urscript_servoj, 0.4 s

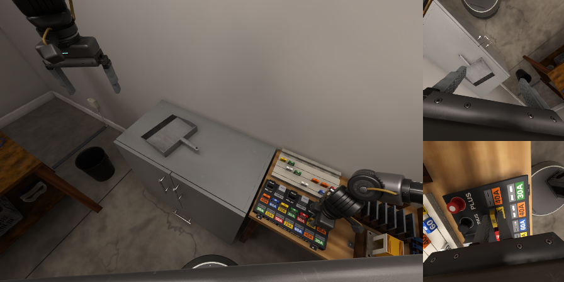R joints 44 64 -93 108 -51 -30 67, 304 -418 46, 0 0 -100, -83 55 0, 18. L joints 132 28 -129 93 -72 36 148, 552 288 508, 0 0 -100, 0 100 0, 110. Torso joints 917. Base. Camera 125 -4 806, 62 -3 -79, -5 -100 0
servoj([0.7701, 1.1257, -1.6182, 1.8882, -0.8820, -0.5284, 1.1609]) # right
rq_move(214) # right
servoj([2.3069, 0.4846, -2.2547, 1.6210, -1.2518, 0.6218, 2.5832]) # left
rq_move(0) # left
set_torso([0.917])
set_base([0.000, 0.000, 0.0000])

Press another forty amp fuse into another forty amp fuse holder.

servoj([0.7978, 1.1501, -1.6056, 1.9388, -0.9337, -0.5265, 1.2000]) # right
servoj([2.3073, 0.4863, -2.2543, 1.6234, -1.2515, 0.6208, 2.5841]) # left
set_base([0.000, 0.000, -0.0005])
